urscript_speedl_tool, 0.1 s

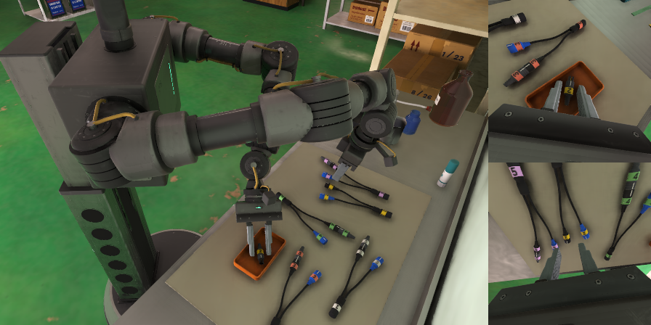R 270 636 658, -22 97 13, -51 0 -86, 34. L 41 699 445, 5 71 -70, -100 0 -7, 30. Base. Camera 721, 0 67 74, 100 0 0

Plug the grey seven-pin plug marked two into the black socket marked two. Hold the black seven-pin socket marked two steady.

speedl(in_tool([0.000, 0.000, 0.000, 0.00, 0.00, 0.00]), a=5) # right
rq_move(176) # right
speedl(in_tool([0.001, 0.001, -0.011, 0.00, 0.00, 0.00]), a=5) # left
rq_move(186) # left
set_base([0.000, 0.000, 0.00])
